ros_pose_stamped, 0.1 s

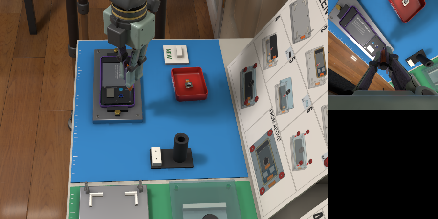R 741 56 104, 1 1 -100, 59 81 1, 9. Camera 1552 73 851, -69 5 -72, 2 100 5
pose: {position: {x: 0.7412, y: 0.0559, z: 0.1036}, orientation: {x: 0.309, y: 0.951, z: 0.004, w: 0.002}}
gripper: {position: 0.0091}

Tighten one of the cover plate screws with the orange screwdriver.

pose: {position: {x: 0.7405, y: 0.0566, z: 0.1016}, orientation: {x: 0.534, y: 0.846, z: 0.000, w: 0.001}}
gripper: {position: 0.0000}
